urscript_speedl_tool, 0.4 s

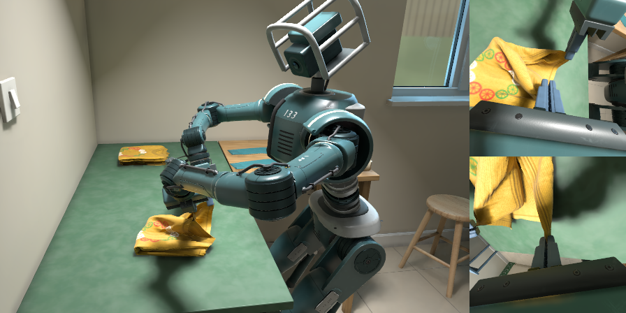R -63 537 1114, 27 90 -34, -10 37 92, 3. L -107 502 1000, 10 74 66, 97 -23 11, 2. Base. Camera 616, 1 33 95, 100 -3 0

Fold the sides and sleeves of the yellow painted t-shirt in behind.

speedl(in_tool([0.000, -0.041, 0.043, 0.04, 0.03, 0.12]), a=5) # right
rq_move(247) # right
speedl(in_tool([0.000, 0.000, 0.000, 0.00, 0.00, 0.00]), a=5) # left
rq_move(248) # left
set_base([0.000, 0.000, 0.000])
